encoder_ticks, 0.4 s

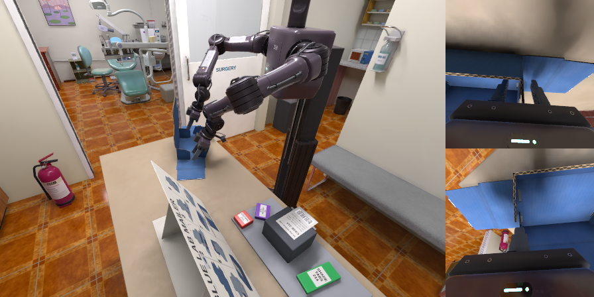R joints 87 31 -118 98 -50 -28 153, 534 -119 72, 42 0 -91, 0 100 0, 0. L joints 78 29 -117 99 -43 -43 150, 505 96 32, 51 -1 -86, 1 100 0, 47. Torso joints 853. Base. Camera 479 922 635, -12 -81 -57, -99 13 2
3043,2396,710,3161,1474,1724,3790,0,2935,2383,720,3178,1553,1555,3751,47,853,0,0,2048

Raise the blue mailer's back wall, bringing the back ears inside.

3039,2393,708,3154,1475,1729,3787,0,2928,2379,717,3164,1568,1559,3740,12,853,0,0,2048
